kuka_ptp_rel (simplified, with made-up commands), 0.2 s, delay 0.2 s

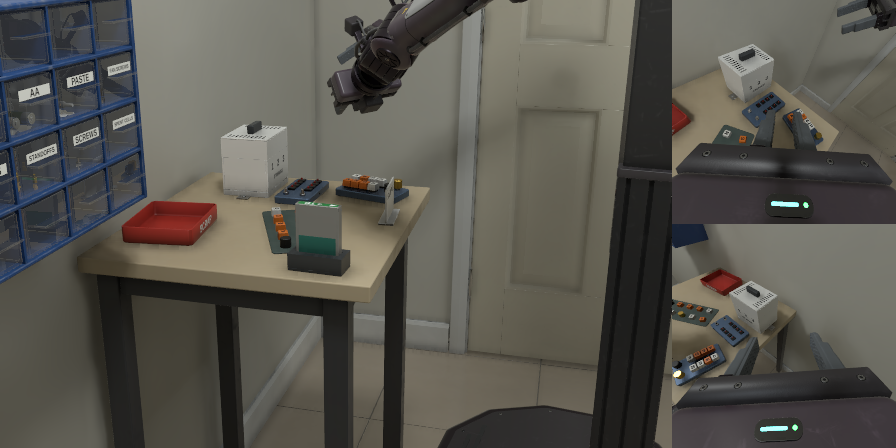R joints 9 63 -36 106 -18 -1 -137, 531 -195 231, 64 58 -50, 73 -67 14, 70. L joints -17 66 -29 122 -9 -5 -132, 405 141 205, 56 -64 -52, -70 -71 10, 23. Torso joints 899. Base. Camera -143 1513 484, 36 -87 -32, -92 -38 -1

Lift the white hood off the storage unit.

R: PTP_REL {A1 5.68, A2 -9.16, A3 -2.69, A4 -4.14, A5 -1.63, A6 -10.60, A7 2.47}
L: PTP_REL {A1 -0.08, A2 0.05, A3 0.01, A4 0.05, A5 0.08, A6 0.00, A7 -0.02}
